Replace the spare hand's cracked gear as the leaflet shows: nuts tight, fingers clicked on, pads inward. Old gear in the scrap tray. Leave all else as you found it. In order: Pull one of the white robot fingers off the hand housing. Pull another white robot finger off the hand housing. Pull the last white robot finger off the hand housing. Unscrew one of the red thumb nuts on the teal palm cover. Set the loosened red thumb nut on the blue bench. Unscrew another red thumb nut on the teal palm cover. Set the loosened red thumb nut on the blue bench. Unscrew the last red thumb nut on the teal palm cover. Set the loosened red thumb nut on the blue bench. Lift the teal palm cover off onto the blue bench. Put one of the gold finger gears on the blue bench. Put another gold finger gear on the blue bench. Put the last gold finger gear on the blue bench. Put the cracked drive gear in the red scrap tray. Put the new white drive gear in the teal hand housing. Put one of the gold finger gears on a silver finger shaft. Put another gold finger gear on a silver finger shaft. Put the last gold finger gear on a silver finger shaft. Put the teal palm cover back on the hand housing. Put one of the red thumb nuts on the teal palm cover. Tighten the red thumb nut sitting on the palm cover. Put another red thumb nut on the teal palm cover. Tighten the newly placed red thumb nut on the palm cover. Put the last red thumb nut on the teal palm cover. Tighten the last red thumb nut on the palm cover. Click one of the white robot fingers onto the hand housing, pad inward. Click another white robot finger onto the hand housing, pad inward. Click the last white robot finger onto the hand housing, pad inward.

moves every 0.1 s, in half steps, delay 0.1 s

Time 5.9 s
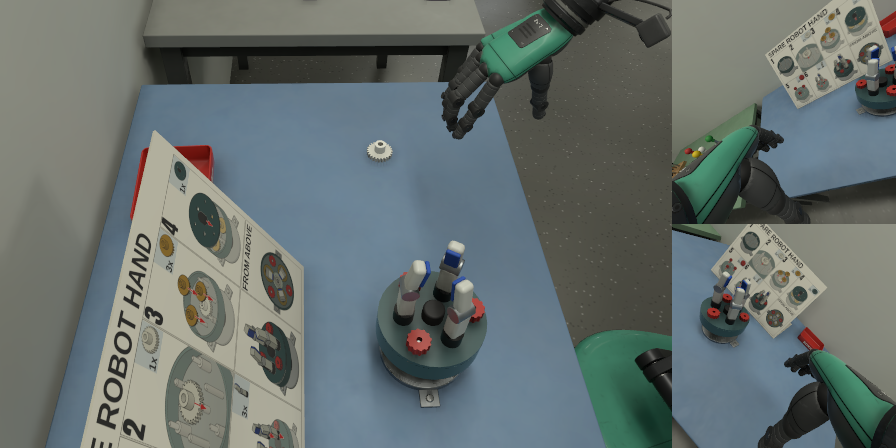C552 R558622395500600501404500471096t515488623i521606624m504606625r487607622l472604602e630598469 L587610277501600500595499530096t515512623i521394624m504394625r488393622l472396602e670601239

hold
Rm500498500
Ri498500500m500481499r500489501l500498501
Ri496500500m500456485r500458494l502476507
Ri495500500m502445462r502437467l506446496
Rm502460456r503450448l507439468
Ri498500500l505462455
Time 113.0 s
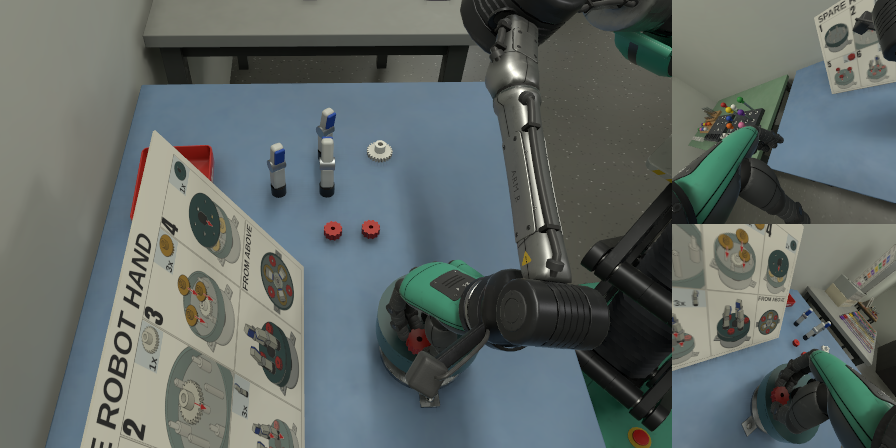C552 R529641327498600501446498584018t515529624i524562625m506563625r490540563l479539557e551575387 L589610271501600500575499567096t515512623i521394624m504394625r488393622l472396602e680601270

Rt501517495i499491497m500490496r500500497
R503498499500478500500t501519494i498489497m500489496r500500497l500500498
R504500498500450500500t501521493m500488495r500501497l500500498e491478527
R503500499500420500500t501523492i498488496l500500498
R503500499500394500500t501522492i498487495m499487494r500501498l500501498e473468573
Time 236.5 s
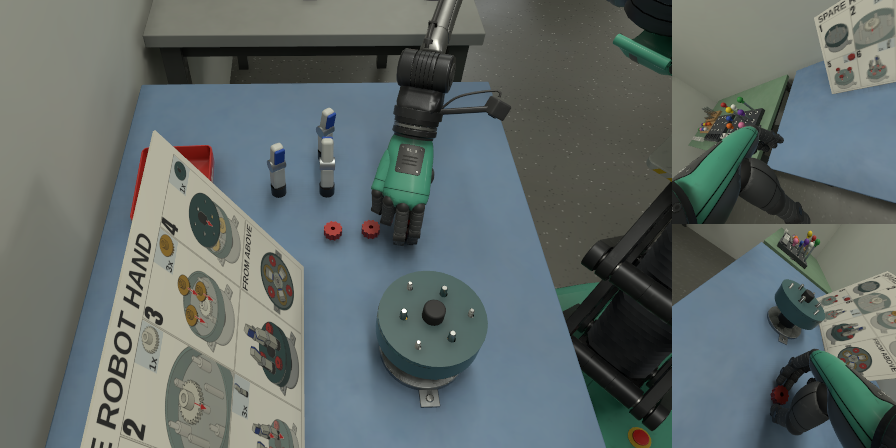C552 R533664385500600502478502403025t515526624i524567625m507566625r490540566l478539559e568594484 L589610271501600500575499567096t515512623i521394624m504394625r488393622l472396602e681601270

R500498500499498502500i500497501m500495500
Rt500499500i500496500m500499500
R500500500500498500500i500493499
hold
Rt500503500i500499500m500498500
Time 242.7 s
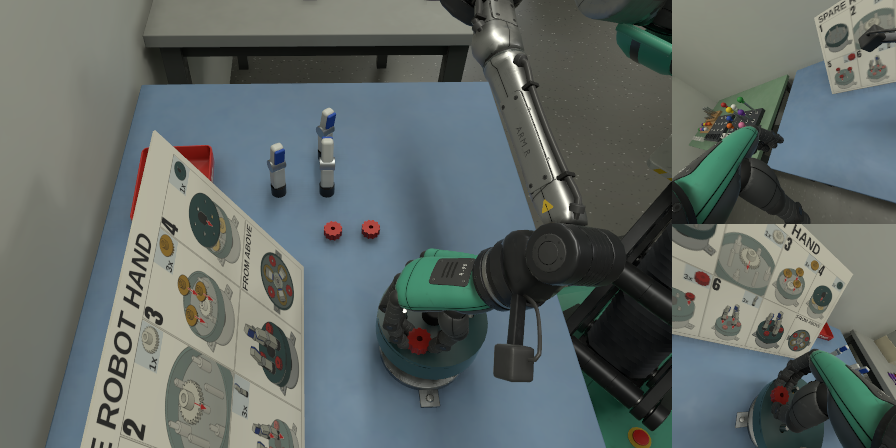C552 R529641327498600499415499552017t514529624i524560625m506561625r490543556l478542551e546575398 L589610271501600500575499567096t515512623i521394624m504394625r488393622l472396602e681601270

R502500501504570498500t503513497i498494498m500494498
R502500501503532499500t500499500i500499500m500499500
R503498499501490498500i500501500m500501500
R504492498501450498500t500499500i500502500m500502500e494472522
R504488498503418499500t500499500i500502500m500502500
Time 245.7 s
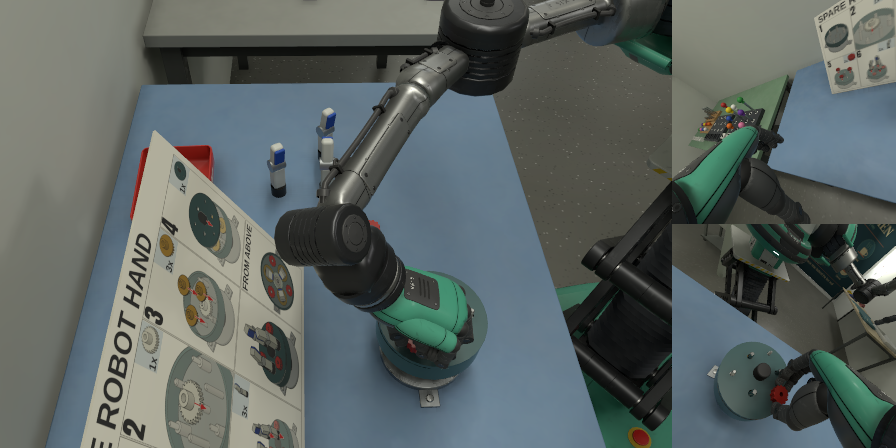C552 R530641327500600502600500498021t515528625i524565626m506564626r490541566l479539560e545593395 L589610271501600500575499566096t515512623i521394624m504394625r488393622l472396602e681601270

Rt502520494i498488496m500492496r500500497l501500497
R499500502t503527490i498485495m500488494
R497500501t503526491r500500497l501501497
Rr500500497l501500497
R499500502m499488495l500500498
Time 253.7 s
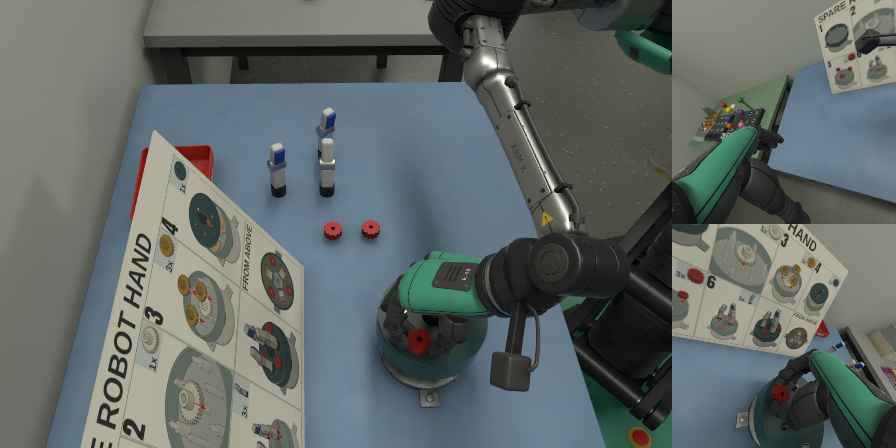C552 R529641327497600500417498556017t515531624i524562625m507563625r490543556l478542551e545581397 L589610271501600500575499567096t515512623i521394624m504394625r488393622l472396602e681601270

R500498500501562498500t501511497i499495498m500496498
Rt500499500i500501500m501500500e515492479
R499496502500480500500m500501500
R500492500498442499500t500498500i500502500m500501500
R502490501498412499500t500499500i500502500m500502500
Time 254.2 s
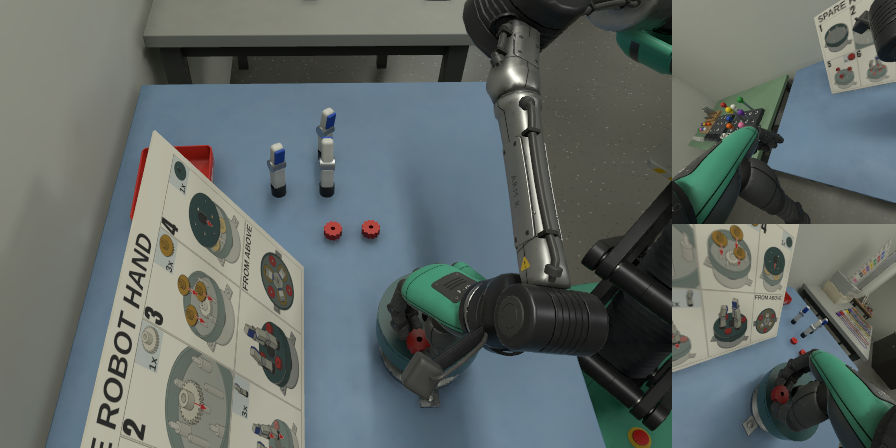C552 R529641327497600502450497587020t514529624i525564625m507565625r490543556l478542551e551575387 L589610271501600500575499567096t515512623i521394624m504394625r488393622l472396602e681601270

R502488501500394500500t500497500i500504500m500503500e473462577
R501490503500384500500t500495500i499505500m500505500r500498504l501498502e474466591
R502494501500382500500t500496500m500503500r500499503l500499503e474480599
R503500502500382500500t500498500r500498507l501498506
R502500501498382499500r500500504e480510604
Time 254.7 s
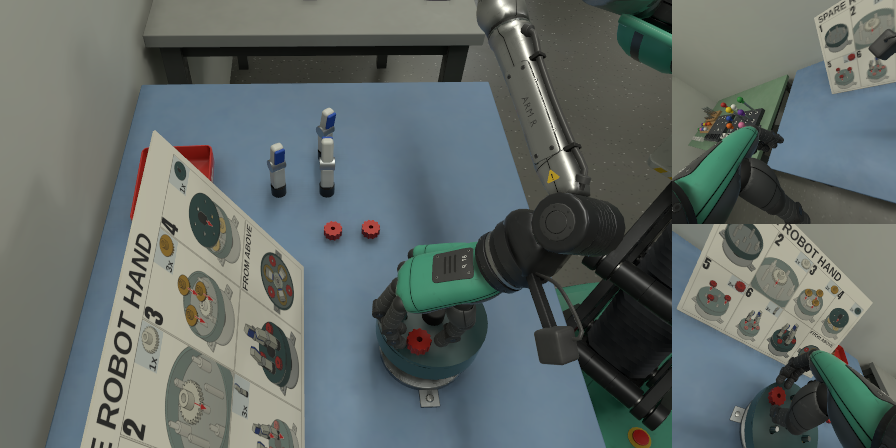C552 R529639327497600501400497503031t515524624i524569625m507570625r490542558l478540553e545568408 L589610271501600500575499567096t515512623i521394624m504394625r488393622l472396602e681601270

R499500502498388499500r500500502l500500502
R499498502498396499500r500500502l500500502
R499498502498404499500e496522562
R497498501498412499500r500500502l501499502
R496500500498420499500r500500502
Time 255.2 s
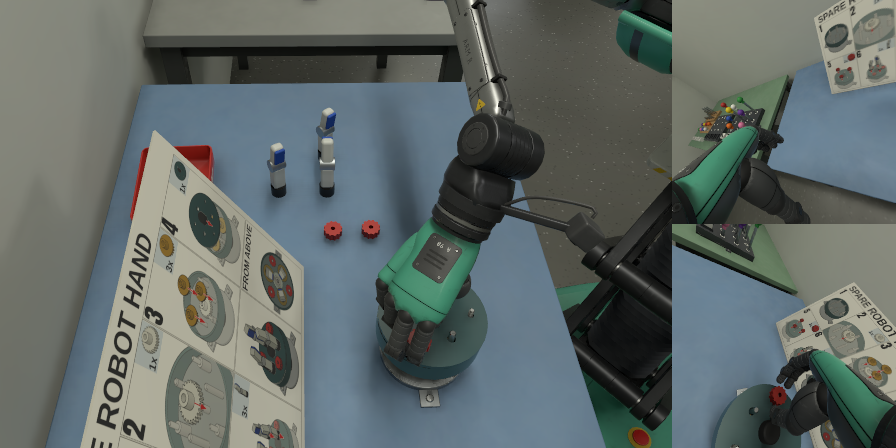C552 R530640327498600502438500422032t515523624i524570625m507570625r490541563l478539558e542572431 L589610271501600500575499567096t515512623i521394624m504394625r488393622l472396602e681601270

R496502500499422497500
R496500500499420497500r500499501l500500501e488564500
R496498500499420497500r500499501e488578486
R496502502501412498500e490576462
R497498501501396498500
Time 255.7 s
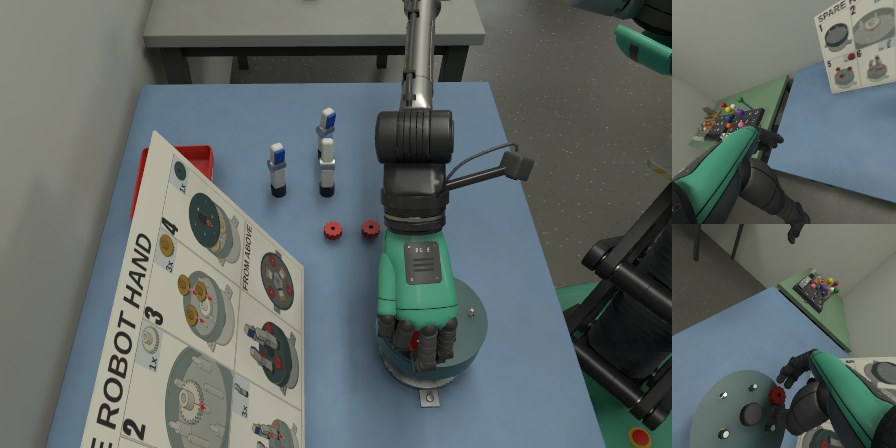C552 R530640327498600503511503401032t515523624i524570625m507570625r490541566l479539560e539585432 L589610271501600500575499567096t515512623i521394624m504394625r488393622l472396602e681601270

R500504500499386497500
R501506498499382497500
R501512498501388498500t500506500i500495500m500495500e524504373
R502512497503400499500e536496377
R501504498502426501500i500495500m500495500e533494408
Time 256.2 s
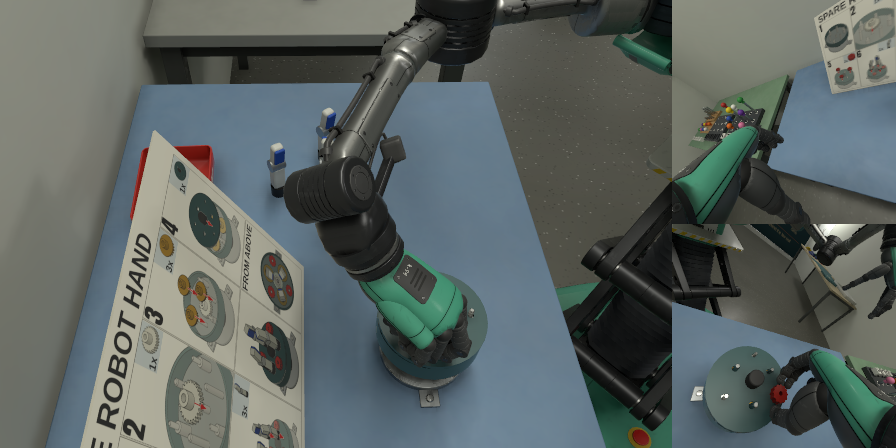C552 R529641328499600501594501465029t515525624i524569625m507569625r490540566l478539560e541594407 L589610271501600500575499567096t515512623i521394624m504394625r488393622l472396602e680601270

R502502501502464501500t500505500i499500500m499500500
R501500503502490501500t501503499i500498499m500498499
Rt501512496i499494498m499494497r500500498l501501498
R500500500t503521493i499489497m500489496r500500497
Rt503524491i498488496m499488495r500500497l501500497
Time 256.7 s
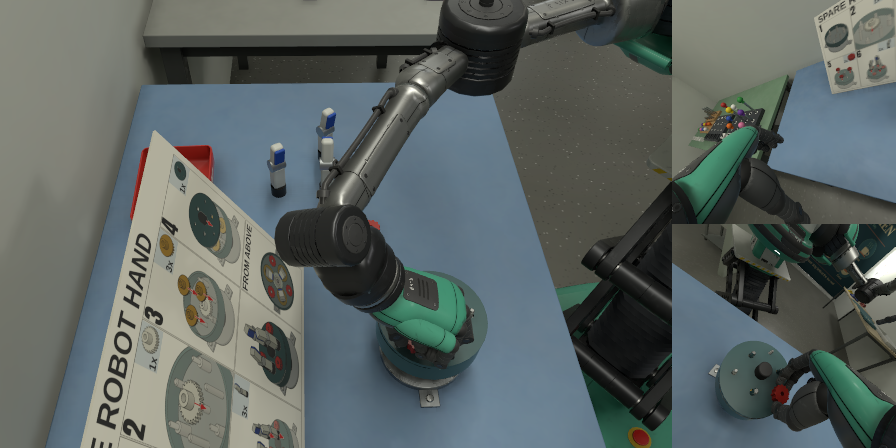C552 R529642327499600502600501498020t514530624i524565625m506565625r490540566l479539559e545593395 L589610271501600500575499567096t515512623i521394624m504394625r488393622l472396602e681601270

Ri498488497r500500497l501500497
Rr500500497
Rr500500497l500500498
R503498499t503520493i499489497m500490496r500500497l500500498
Rt502515495i499492497m501492497l500500498
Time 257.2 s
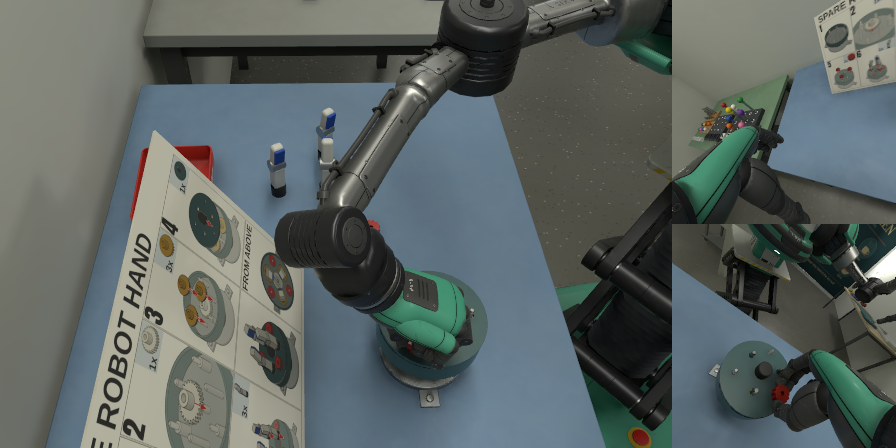C552 R529642327499600502600501498017t515532624i523564625m505564625r490540561l479539555e545593395 L589610271501600500575499567096t515512623i521394624m504394625r488393622l472396602e681601270

Rr500501497l500501498
Rl500501498
Ri499493498
R500498500500504500500m499493498r500501499l500501499
R500498500500532500500l500501499
R502498501500566500500
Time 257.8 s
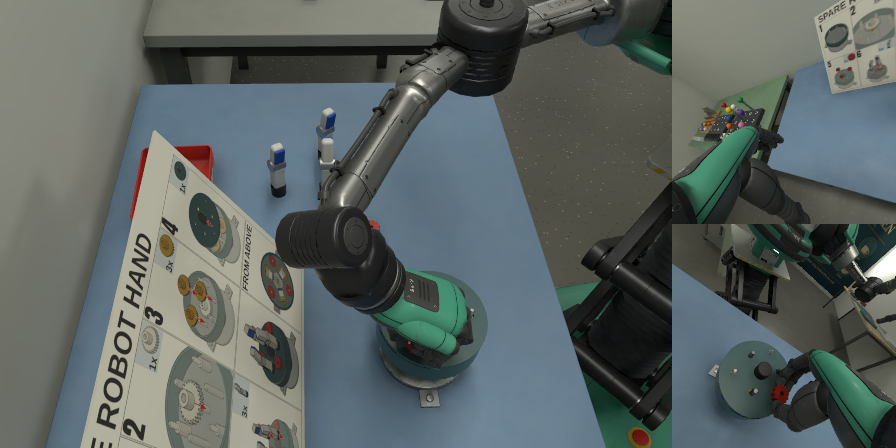C552 R530642327499600502600501497018t515531624i524564625m507564625r490541557l478541552e545593395 L589610271501600500575499567096t515512623i521394624m504394625r488393622l472396602e681601270

R502498501499594502500i498492498r500501499e468502613
R502498501499610502500
R502498501498616499500t501519494i498491498m500492497r499501499e486488622
R502498501498614499500t502522492i498489497m500490496
R502498501497604501500t502524491i498489496m500489495
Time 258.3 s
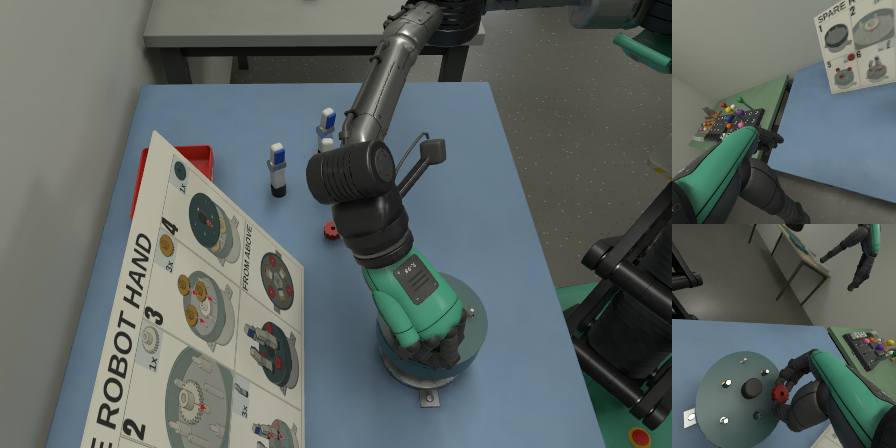C552 R530642327499600503563503422018t515531624i524564625m506564625r490542556l478541551e539593422 L589610271501600500575499567096t515512623i521394624m504394625r488393622l472396602e681601270

R500498500497592501500r500501500
R500498500498586499500e504470533
R500498500500586500500
R500498500500586500500
R500500500499588502500
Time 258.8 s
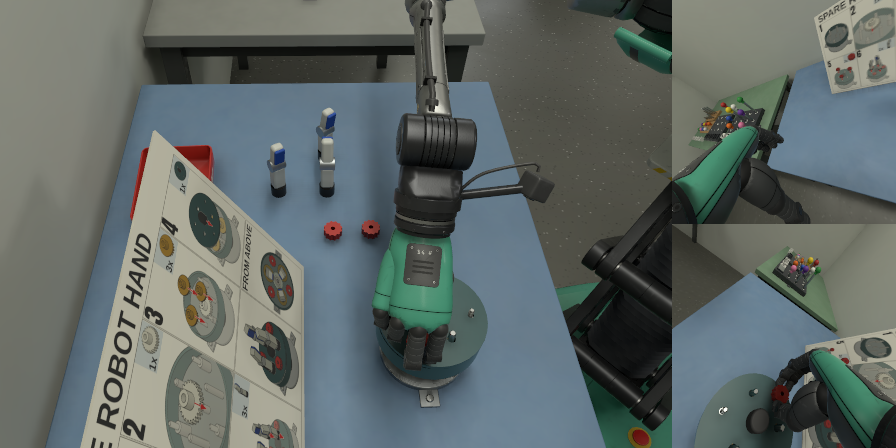C552 R530642327499600502488502401017t514531624i523563625m506564625r490543556l478542551e540586435 L589610271501600500575499567096t515512623i521394624m504394625r488393622l472396602e681601270

R500500500502596501500
R500498500502606501500
R498500499502614501500
R498500499502618501500
R498498499502620501500e515500388
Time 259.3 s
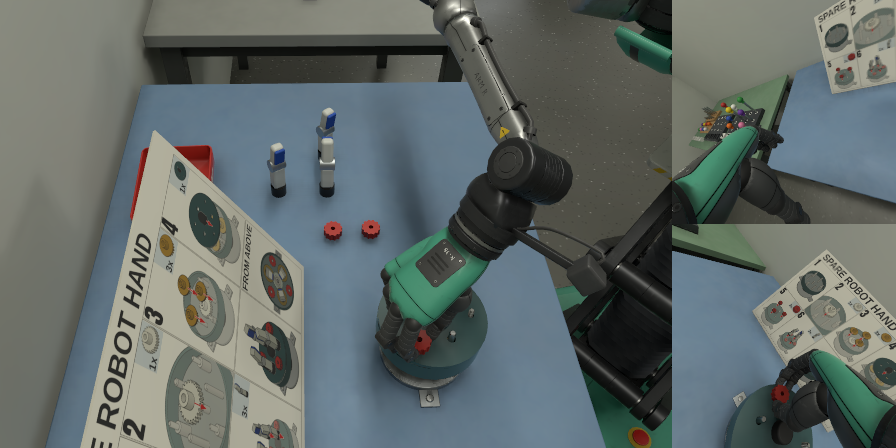C552 R529642327499600500409499458017t514531624i523563625m506563625r490543556l478542551e539584423 L589610271501600500575499567096t515512623i521394624m504394625r488393622l472396602e681601270

R498498499502620501500
R500500500503620499500e534486392
R500500500504618498500e546460395
R502498501503606499500e549454408
R502498501503588499500t502518494i499492498m500492497e544470429
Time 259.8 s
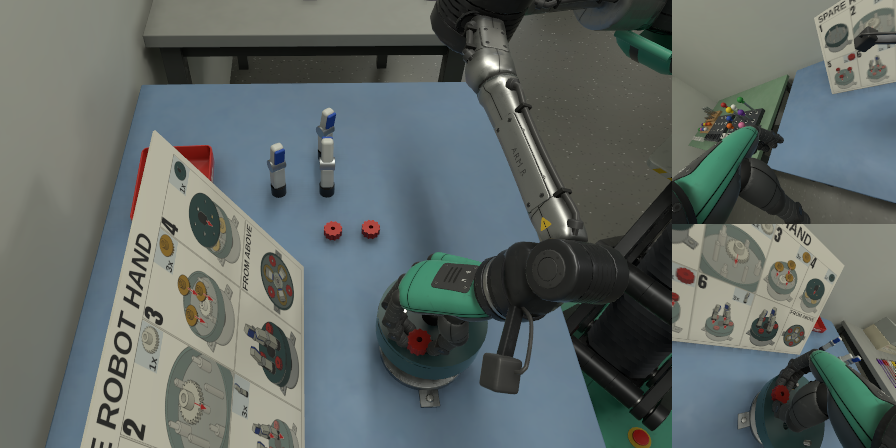C552 R529641327498600500421498561017t514531624i523563625m506563624r490543556l478542551e546581396 L589610271501600500575499567096t515512623i521394624m504394625r488393622l472396602e681601270

R500498500503552499500t501506498i500497499m500497499
R502496501501512498500t500499500i500501500m500501500e509492489
R502494501500468500500t500499500m500501500
R502490501500432500500t500498500i499502500m500501500
R502488501500404500500t500498500i500502500m500502500e477462563
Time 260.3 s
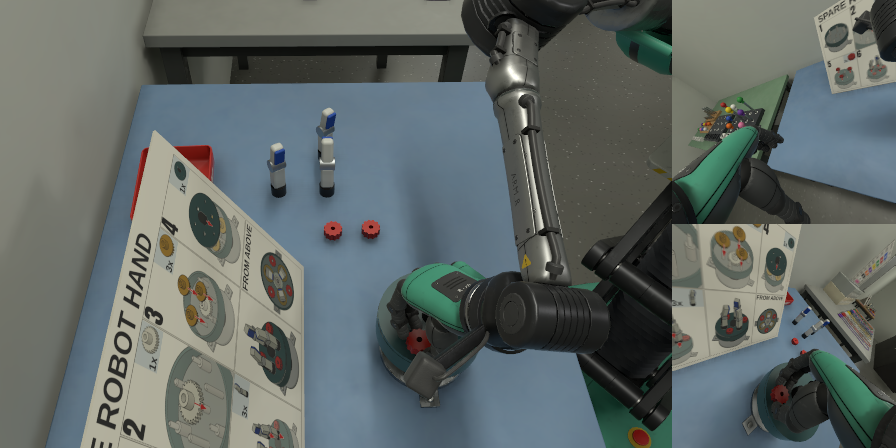C552 R529641327498600501448498586021t514529624i524565625m506565625r490543556l478542551e551575388 L589610271501600500575499567096t515512623i521394624m504394625r488393622l472396602e681601270

R502488501500388500500t500496500i500503500m500503500e476462581
R502492501500384500500t500497500m500503499e473472593
R501498503498382499500t500497500m500502500r500500503l500499503e473486605
R501498503498382499500i500501500r500498506
R501500503500384500500t501499500r500499503l501498506e481512607
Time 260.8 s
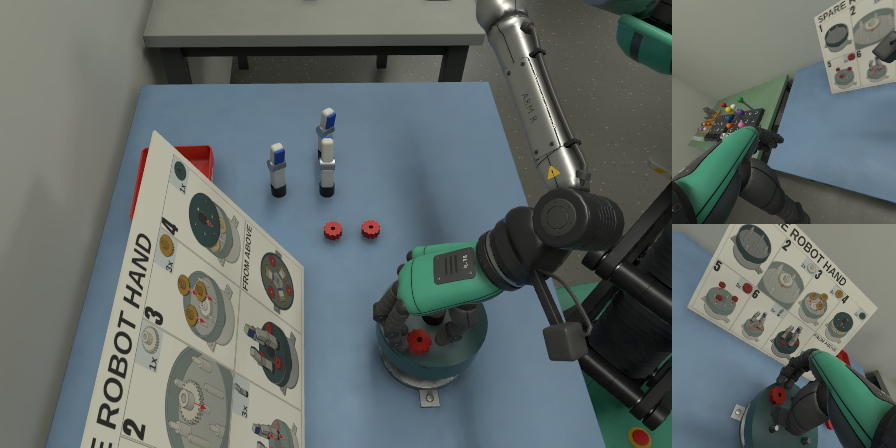C552 R529639327498600501400498496029t514525624i523568625m506569625r490543557l478541552e545568410 L589610271501600500575499567096t515512623i521394624m504394625r488393622l472396602e681601270

R501500503498388499500r500498505
R499498502498394499500i500501500r500499505l500500503
R497498501498404499500l500500502e496524554
R496498500498414499500l500500502
R496500500498420499500m500501500
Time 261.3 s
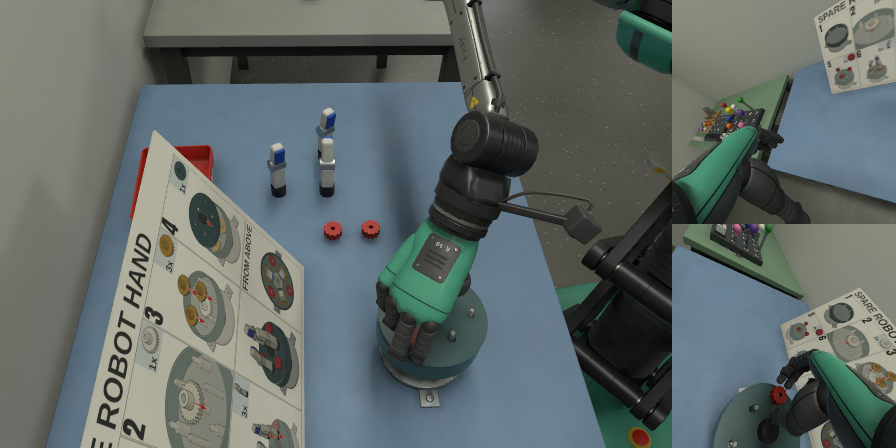C552 R530640327498600502451501413030t515524624i523570625m506569625r490541565l478540558e542573432 L589610271501600500575499567096t515512623i521394624m504394625r488393622l472396602e681601270

R496500500498422499500e491546504
R496500500499422497500e488568493
R497500501499418497500e488580477
R496502502501406498500
R497502501501392498500
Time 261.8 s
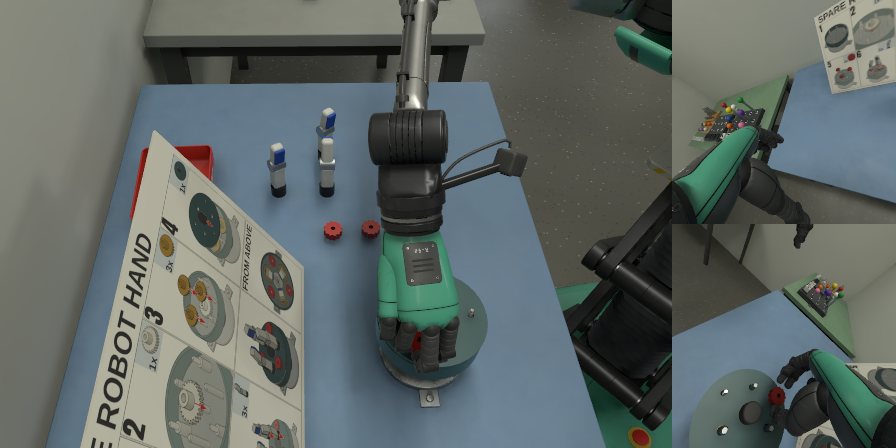C552 R530640327498600502525503403031t515524624i523570625m506570625r490541566l478539559e539587432 L589610271501600500575499567096t515512623i521394624m504394625r488393622l472396602e681601270

R499502497501384498500
R501508498501382498500m500499500
R501510498501392498500t500503500i500496500m500496500
R501508498501406498500
R503504499502440501500t500503500i500496500m500495500
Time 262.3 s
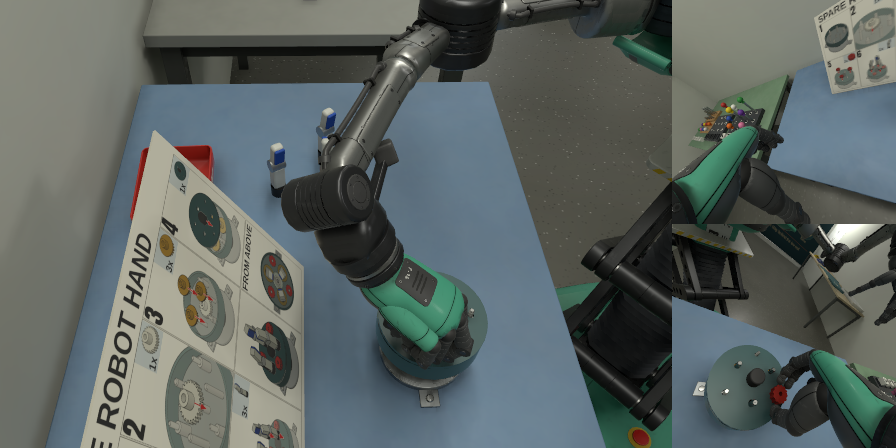C552 R529641327499600501596501471029t515525624i523569625m506569625r490541566l478539559e542594405 L589610271501600500575499567096t515512623i521394624m504394625r488393622l472396602e680601270

Rt500503500i500496500m500495500
R499498502502496501500i500496500m500495500
R499500502t500500501i500496500m500495500
Rt501506499i500498499m500497498
R500500500502502501500t502516495i499494497m500493496r500500497l501500498
